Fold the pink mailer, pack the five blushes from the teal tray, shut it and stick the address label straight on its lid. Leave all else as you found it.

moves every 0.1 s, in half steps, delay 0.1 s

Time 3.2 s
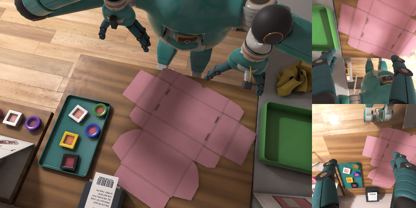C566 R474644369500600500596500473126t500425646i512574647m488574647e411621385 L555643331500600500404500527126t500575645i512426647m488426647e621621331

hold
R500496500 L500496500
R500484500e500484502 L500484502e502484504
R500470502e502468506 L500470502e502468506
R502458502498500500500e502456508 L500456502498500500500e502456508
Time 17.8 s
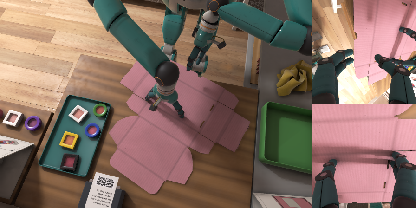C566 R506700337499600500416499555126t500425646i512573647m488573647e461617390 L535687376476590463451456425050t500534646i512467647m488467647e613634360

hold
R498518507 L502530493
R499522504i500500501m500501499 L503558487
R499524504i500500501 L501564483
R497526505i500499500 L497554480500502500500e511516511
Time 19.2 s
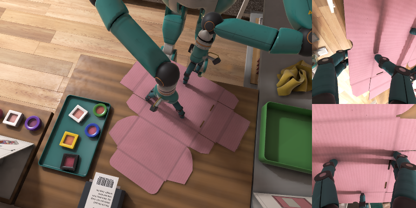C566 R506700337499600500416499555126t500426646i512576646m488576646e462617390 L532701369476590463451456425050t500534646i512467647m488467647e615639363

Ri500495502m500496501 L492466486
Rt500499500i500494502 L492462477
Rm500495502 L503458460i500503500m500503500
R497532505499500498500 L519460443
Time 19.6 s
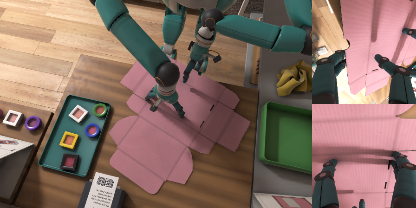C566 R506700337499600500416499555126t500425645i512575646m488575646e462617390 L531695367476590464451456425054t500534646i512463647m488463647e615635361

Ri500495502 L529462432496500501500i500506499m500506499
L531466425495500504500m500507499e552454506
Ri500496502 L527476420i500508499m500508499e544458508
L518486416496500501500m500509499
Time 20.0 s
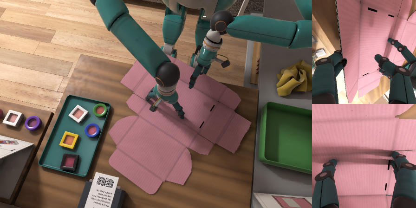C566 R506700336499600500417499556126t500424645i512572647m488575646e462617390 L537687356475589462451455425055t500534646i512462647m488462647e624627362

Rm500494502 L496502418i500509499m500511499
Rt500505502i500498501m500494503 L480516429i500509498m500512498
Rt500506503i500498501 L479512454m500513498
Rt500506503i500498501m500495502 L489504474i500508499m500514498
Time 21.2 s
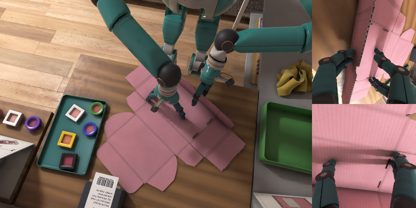C566 R507700336498600500417498555126t500423645i512574647m488574647e463617390 L538687341475589461451454426045t500530646i512470646m488465646e626625362

R495536505504498501500t500510503 L509508516t500497498i500507499m500507499
R495536505505498503500 L483520476t500489495i500514497m500514497
R495538505505500505500t500511504 L463520444502502499500t500481492i500519495m500519496
Ri500497501m500494502 L463510450500522500500t500485494
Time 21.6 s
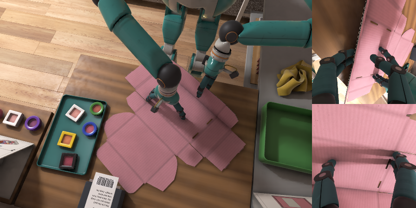C566 R507700336498600500417498555126t500423644i512575647m488575646e464617390 L540687345475588461451453426032t500521644i512474646m488469646e629624363

Rt500512504 L471504471498542501500t500487495i500516496m500517496
Ri500496501 L474506474499536502500t500496500i500511498m500512498
Rt500512505 L470512469t500499500i500509499m500507499
Rt500512505m500493503 L473512470497504503500t500501500i500507500m500503500
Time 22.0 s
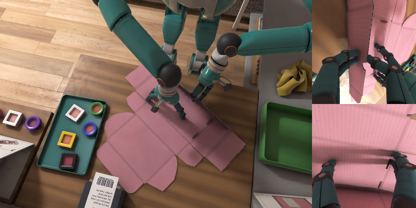C566 R507700336498600500417498555126t500423644i512575646m488575646e464617390 L534688339468589468437455437017t500512642i512479644m488478645e626623362

Ri500495502 Lt500500499i500506500m500502500
Rt500513504m500492503 Lt500500501i500507500m500501501
Rt500513505
Ri500494503m500492504 Lt500499500i500508499m500502500
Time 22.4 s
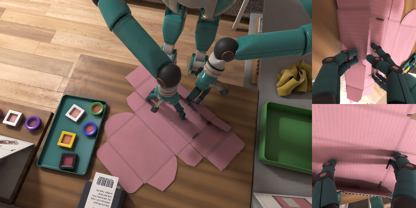C566 R507700336498600500417499555126t500424645i512575646m488575646e464617390 L532689337467589468436454438019t500514643i512478646m488479645e624624361

Rm500491504 L496506493t500498499i500509498m500503499
R495538505t500514505 L510494507t500501500i500507499m500502500
L530480525t500506502i500503500m500500501e536478511
Ri500493502 L545486541t500510503i500497501m500497502e549478517
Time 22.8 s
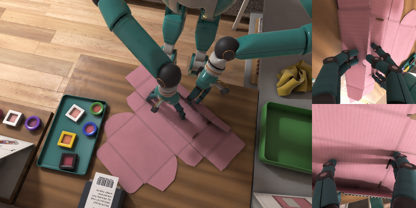C566 R507700336498600500417499555126t500424645i512575646m488575646e464617390 L533688338467589468436454439016t500513643i512481646m488480645e625624362

R493538506506498507500m500490504 L550502546t500509502i500495501m500497501e550488521
R494538510506494507500 L545510533505496496500i500495501
R496536514505490505500i500493503 L536510517510490493500i500498500
R497536518505484505500t500515505m500490503 L531508508512488490500
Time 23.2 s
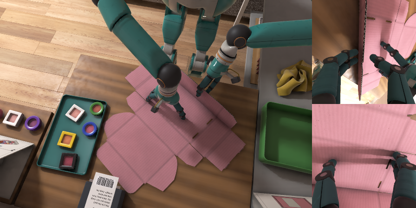C566 R507700336498600500416498555126t500424645i512575646m488575647e464617390 L542687347467589468437454438028t500523645i512478646m488478647e635620366

R497534519505480505500 L530508510512486490500
R498534521505480505500m500490503 L530506512514486490500
R496534522505480503500t500516505m500490503 L530506510514486490500
R496532522505478503500 L531508508511486489500
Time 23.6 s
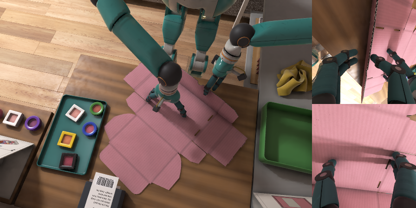C566 R507700337498600500412498548126t500423645i512574647m488574647e463617390 L549688349476593473441464428030t500524645i512477646m488477647e637619366

R496532522505480503500 L532508510511486489500
R496532522505480503500t500516505 L530508510512488490500
R496532522505480503500 L530506510512488490500
R497532519503484503500i500496501m500494502 L521506507509492493500
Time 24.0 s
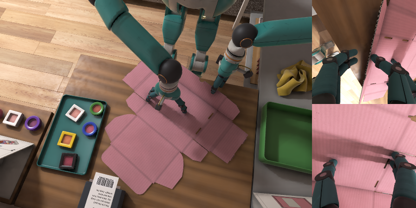C566 R507700339498600500408498539126t500426646i512572647m488571647e461616391 L556690352486597479446475420031t500525645i512477646m488477647e638618367

Rm500495502 L506504500503496497500
Rt500513504i500497501m500496502
hold
Rt500512504i500498501m500497502
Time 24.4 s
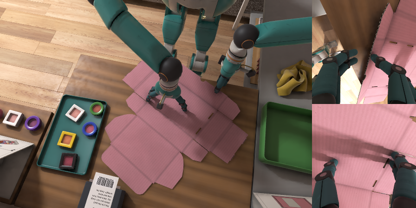C566 R508700340498600499406498535126t500427646i512572647m488571647e460616391 L559690353489598482449479417031t500525646i512477646m488477647e638618367

Rt500511504 Lt500498500
Ri500498500m500498501
Rt500510503i500499500
Rm500499500
Rt500509503 L500504500
Ri500500501m500499500
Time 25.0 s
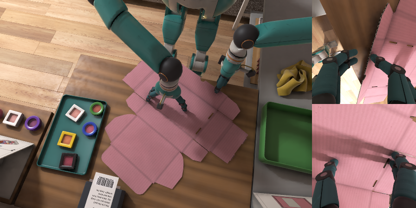C566 R508700340498600499406498535126t500427646i512572647m488571648e460616391 L559690353489598482449479417030t500524646i512477646m488477647e638618367

Rt500508503i500501500m500500501
Rm500501500
Rt500507502
R493530512504494501500t500506502m500501499
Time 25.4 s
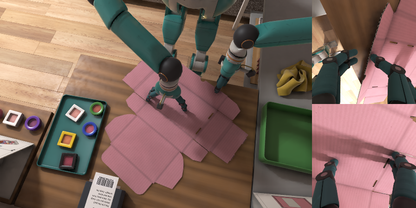C566 R508700340498600499406498535126t500427646i512573647m488572648e460616391 L559690353489598482449479417030t500524646i512477646m488477647e638618367

R493522512504494499500m500502500
R494516514502492499500t500505502m500502500 L502502499
R493516521502486499500t500504502 L503502503
R494516523502482499500t500503501m500502499 L506502507
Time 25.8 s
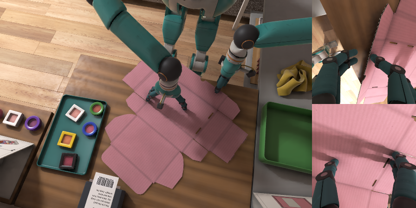C566 R508700341499600500405499532126t500428647i512573647m488573648e460616391 L559691353489598482449479417029t500524646i512477646m488477647e639618367

R496516522502482499500t500502501 L507502509t500500499
R498516521502482499500m500502499 L507502509
R500516523502482499500t500501500i500501499 L507502509
R499516519502486499500t500501500 L506502507
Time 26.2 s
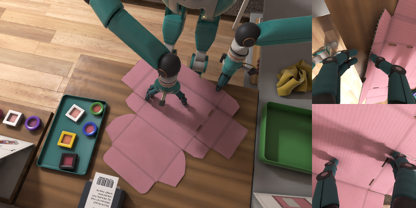C566 R508700344499600499402499520126t500427647i512574647m488574647e457615392 L561690355489598482449479417030t500524645i512477646m488477647e640617368

Rt500501500
R498514509t500501500 Lt500500501
Rt500499500i500499501
Rm500499500
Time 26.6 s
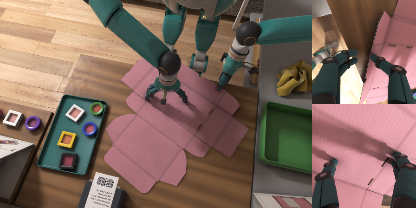C566 R508700345499600499401499516126t500427646i512575646m488575646e456615392 L561690356489598482449479417030t500525645i512477646m488477647e641617369

Ri500498501 Lt500499500
hold
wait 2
L500504500
Ri500498501m500499501
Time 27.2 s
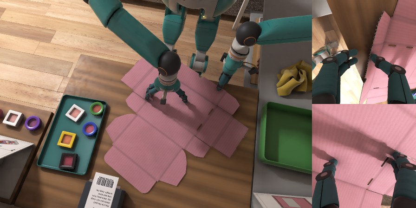C566 R508700345499600499401499516126t500426646i512574646m488575646e456615392 L561690356489598482449479417030t500524646i512477646m488477647e641617369

hold
L500502500
Rt500499499
Ri500498501 L499502498
R500516506502498499500 L494502479502506499500
R500518506 L487500454504510499500
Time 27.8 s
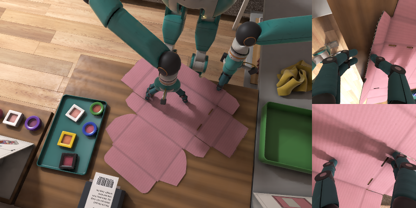C566 R508700345499600499401499516126t500425645i512574646m488575647e456615392 L561691356489598482449479417030t500524646i512477646m488477647e641617369

R499520504502500499500 L484500442505512496500e477494486
R499522504502500501500t500501501m500498501 L486502442505514496500e475494484
R499524504 L506506446505510496500
R499526504t500502501 L528512453505504495500
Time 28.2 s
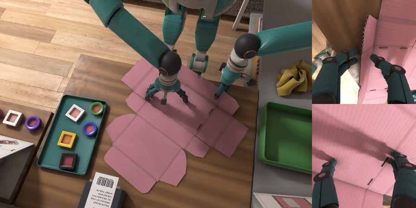C566 R508700345498600500401498516126t500424645i512574646m488575647e457615392 L559691345490599486441483421030t500524645i512477646m488477647e636616366

R499530502t500502501 L542516459507502494500
R499532502 L544518465507500494500
R497532503503500503500t500502501i500497502m500497501 L530512475503500497500
Ri500496502
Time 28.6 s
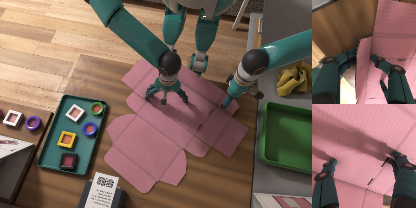C566 R508700345499600500401499516126t500425645i512575646m488575646e457615392 L566693337493599491439489422030t500524645i512477646m488477647e638617367

hold
Rt500503502m500496501
hold
hold
Ri500495501 L499500496
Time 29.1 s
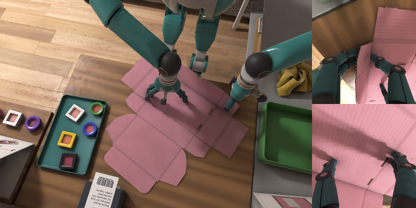C566 R508700345499600500401499516126t500425646i512575647m488575646e457615392 L568694336494599491439489422030t500524645i512477646m488477647e638617367

Rt500503501 L498500494
Ri500495502m500496502
L499500496502500499500
hold
hold
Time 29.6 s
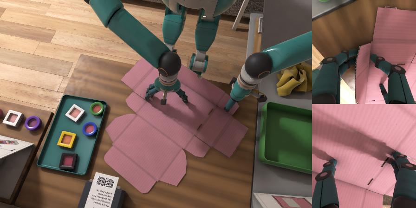C566 R508700345499600500401499516126t500425646i512575646m488575646e457615392 L567693336494599492439490422030t500524645i512477646m488477647e638617367

Ri500494502 L486502466500524500500
L472504444500550500500
Rm500495502 L464502452500568500500
L466502474500578500500
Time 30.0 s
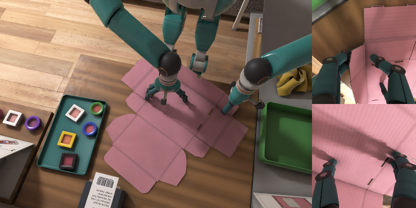C566 R508700345499600500401499516126t500425645i512575646m488575646e457615392 L565693330493599493426490434030t500524645i512477646m488477647e634618365

L466502489501582502500i500501500
L465502495501584502500
Ri500494503 L465502502500584500500i500502500
Rm500495503 L466502505500584500500
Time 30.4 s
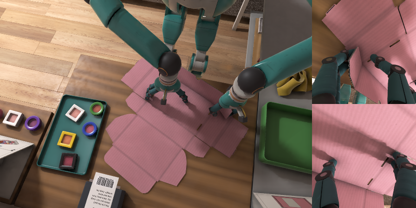C566 R508700345499600500401499516126t500425645i512575646m488574646e457615392 L557693327490599499401489486030t500524645i512475647m488477647e628620362

L468504511502584499500i500503500e468498490
Rt500504501i500493502 L469502517503582503500
L469498523509572518500i500503500
L467500532522556535500
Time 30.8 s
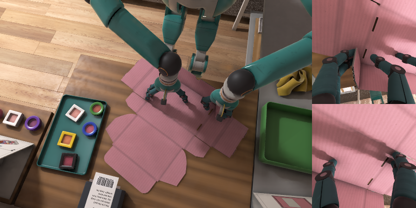C566 R508700345498600500401498516126t500425645i512574647m488575647e457615392 L550693330490599505412489546030t500524645i512476647m488477647e621620360

Rt500504502 L471496544536532552500
Rm500494501 L477496552541510557500t500501500i500500499
L491496534527500538500i500499500
Rt500505502 L497502513m500505499
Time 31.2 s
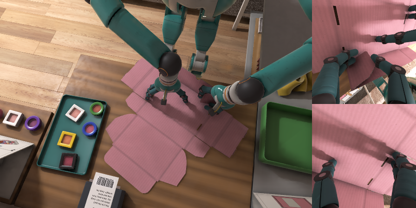C566 R508700345498600500401498516126t500424645i512574646m488574647e457615392 L544691340462587531437451561032t500525646i512478647m488473647e627627363

L498502499503500503500m500504499
Ri500494503
Rt500506503 L501502498m500502500
L501502498
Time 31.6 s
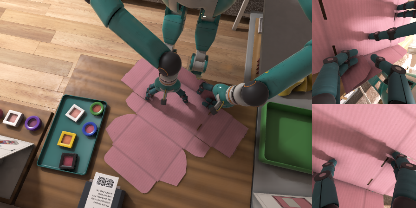C566 R508700345498600500401498516126t500424645i512574646m488574646e457615392 L543691342456583535440444558030t500525646i512478647m488478646e628630364

Rt500506503m500494503
hold
Lm500500501
L501504496m500499501
Lm500499500
Ri500493502 Lm500498500
hold
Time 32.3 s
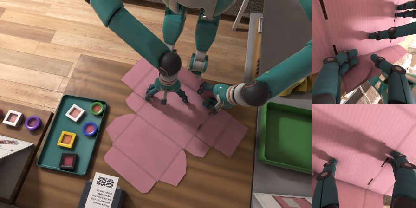C566 R508700345498600500401499516126t500425646i512574647m488574647e457615392 L543691342457583535440445558030t500525646i512478647m488478647e629630364

Lm500498500
L505498482495494489500
L519492455486486471500m500498500
L528472451479486462500
L534444472475492463500
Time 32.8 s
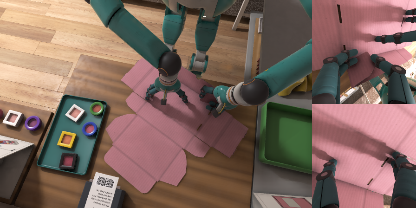C566 R508700345499600500401499516126t500425646i512574646m488574647e457615392 L546690336466590526430457557031t500525646i512478647m488477647e627626363

Rt500505502 L531430483477498469500m500501500
L521436471484500480500t500499500m500501500
Rm500493502 L503458443493500490500
L488484414501500498500
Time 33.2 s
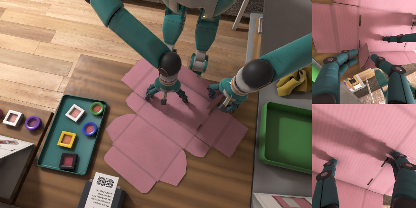C566 R508700345498600500401498516126t500425646i512574646m488574647e457615392 L552676331484598512423480560030t500525646i512478647m488477647e627614361

L480502400505500503500
Ri500493503 L480508400505500505500
Rt500505502 L482508416504500505500
L488506451
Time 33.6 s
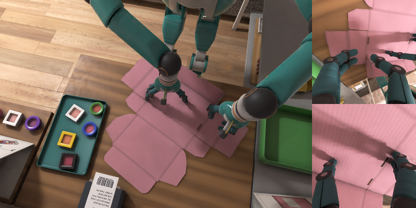C566 R508700345498600500401498516126t500425646i512574647m488574646e457615392 L548675311482597515423476559030t500524646i512478647m488477647e612615357

L497504482
hold
Rt500505501
R501532504
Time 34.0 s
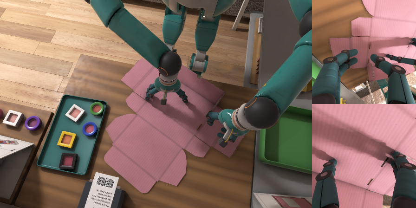C566 R508700345498600500401498516126t500425646i512574647m488574646e457615392 L547675308481597515423476559030t500524646i512478647m488477647e606616356

R503532503503498503500 L505504496 B501500498
R509532502t500505502 L514504498500498500500 B501500494
R515532502502496501500m500493503 L521504500500496500500 B501500491
R521532500502494501500 L529502500500496500500 B502500488
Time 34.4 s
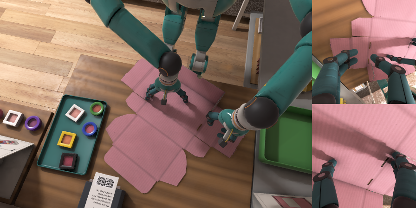C566 R508700345498600500401498516126t500424645i512574647m488574646e457615392 L547676307481597514423476560030t500524646i512478647m488477647e607616356

R525532501503494503500t500505503 L534502502502494499500 B502500485
R531532499503492503500 L539504503502492499500 B503500482
R535532499501492502500t500506503i500493502 L545504504500492500500 B503500481
R538532500501492502500 L550502504500492500500 B503500479
